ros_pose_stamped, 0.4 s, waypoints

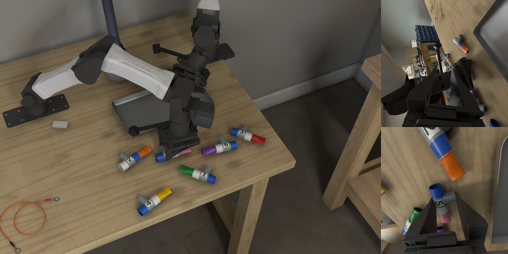R 383 -3 816, 2 -1 -100, -100 7 -2, 45. L 293 35 964, 51 -75 -43, -12 43 -90, 34. Camera 1245 -395 2139, -54 30 -78, 44 90 4
right_pose: {position: {x: 0.3832, y: -0.0032, z: 0.8161}, orientation: {x: -0.681, y: 0.733, z: -0.011, w: 0.002}}
right_gripper: {position: 0.0450}
left_pose: {position: {x: 0.2931, y: 0.0351, z: 0.9644}, orientation: {x: -0.191, y: 0.823, z: -0.499, w: 0.195}}
left_gripper: {position: 0.0337}

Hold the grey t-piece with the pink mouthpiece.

right_pose: {position: {x: 0.3853, y: -0.0090, z: 0.8324}, orientation: {x: -0.692, y: 0.722, z: -0.002, w: 0.001}}
right_gripper: {position: 0.0402}
left_pose: {position: {x: 0.2931, y: 0.0349, z: 0.9647}, orientation: {x: -0.191, y: 0.822, z: -0.499, w: 0.195}}
